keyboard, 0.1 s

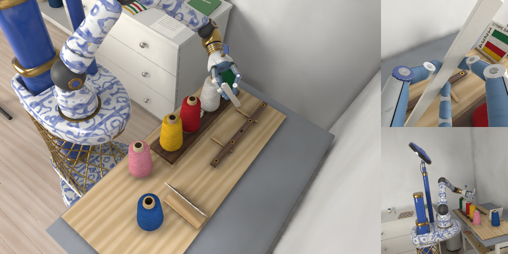R 196 745 674, 32 33 -89, -86 49 -13, 32, tips 0 -14 147, 22 15 147, -26 17 147. Base. Camera 1794, 7 82 57, 100 -8 0

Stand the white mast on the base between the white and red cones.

> r4 k3 q3 j1 x15
